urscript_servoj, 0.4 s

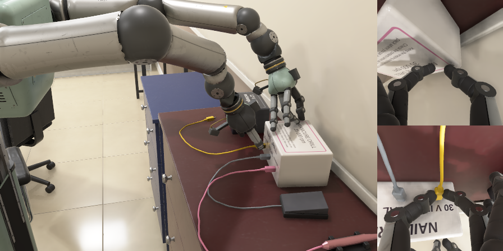R joints 102 16 -120 85 -45 -13 60, 703 -43 1047, 52 14 -85, -17 98 6, 7, tips 0 -14 143, 23 78 145, 0 10 146, -23 78 145. L joints 95 -4 -114 29 -45 26 6, 818 -30 1118, 39 -40 -83, 69 72 -2, 12, tips 0 15 144, 23 -102 130, 0 -15 146, -23 -102 129. Torso joints 860. Camera 448 -929 1575, 6 89 -46, 100 -7 -2
servoj([1.7786, 0.2761, -2.1009, 1.4788, -0.7895, -0.2217, 1.0512]) # right
rq_move(242) # right
set_thumb([0.000, -0.014, 0.143]) # right
set_index([0.023, 0.078, 0.145]) # right
set_middle([0.000, 0.010, 0.146]) # right
set_ring([-0.023, 0.078, 0.145]) # right
servoj([1.6560, -0.0621, -1.9810, 0.5039, -0.7885, 0.4573, 0.0962]) # left
rq_move(230) # left
set_thumb([0.000, 0.015, 0.144]) # left
set_index([0.023, -0.102, 0.130]) # left
set_middle([0.000, -0.015, 0.146]) # left
set_ring([-0.023, -0.102, 0.129]) # left
set_torso([0.860])

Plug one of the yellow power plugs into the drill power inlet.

servoj([1.7795, 0.2769, -2.1000, 1.4807, -0.7861, -0.2198, 1.0455]) # right
rq_move(255) # right
set_thumb([0.000, 0.017, 0.125]) # right
set_index([0.023, 0.077, 0.145]) # right
set_middle([0.000, -0.036, 0.109]) # right
servoj([1.6799, -0.0590, -1.9769, 0.5087, -0.8145, 0.4678, 0.0998]) # left
rq_move(212) # left
set_thumb([0.000, 0.021, 0.146]) # left
set_index([0.023, -0.104, 0.128]) # left
